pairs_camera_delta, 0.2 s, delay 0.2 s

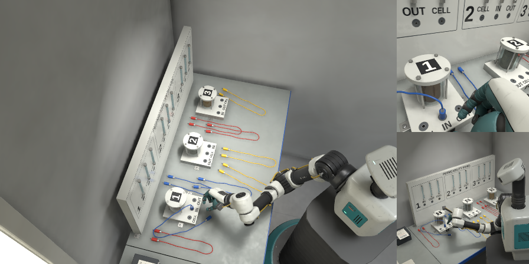R 37 332 1725, -45 63 63, -44 -77 45, 9, tips 15 29 124, 16 65 125, 6 43 74, -10 40 65, -21 39 59. Base. Camera 1762, -1 -53 -85

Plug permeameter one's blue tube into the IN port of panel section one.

position x=+24 y=+36 z=+39 rotation rx=-0.6 ry=-3.0 rz=-10.5 grip=+3 thumb thumb_x=+0 thumb_y=-2 thumb_z=+0 index index_x=+0 index_y=+2 index_z=+0 middle middle_x=+0 middle_y=+0 middle_z=-1 ring ring_x=+0 ring_y=+0 ring_z=+0 little little_x=+0 little_y=+0 little_z=+0 | base forward=+0 left=+0 turn_left=+0.0
